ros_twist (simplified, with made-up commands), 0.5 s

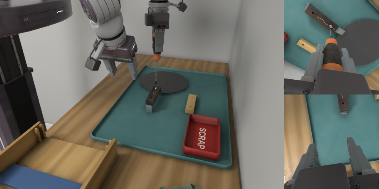R 489 -128 206, -1 48 -88, 100 1 -1, 55. L 536 83 222, 0 1 -100, -46 89 0, 30. Base. Camera 714 -661 456, -26 83 -49, 95 30 0

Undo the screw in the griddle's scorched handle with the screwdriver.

right_twist: {linear: {x: 0.000, y: 0.000, z: 0.000}, angular: {x: 0.00, y: 0.00, z: 0.00}}
right_gripper: {position: 0.055}
left_twist: {linear: {x: 0.002, y: 0.000, z: -0.035}, angular: {x: -0.01, y: 0.00, z: 0.18}}
left_gripper: {position: 0.021}
cmd_vel: {linear: {x: 0.000, y: 0.000}, angular: {z: 0.000}}
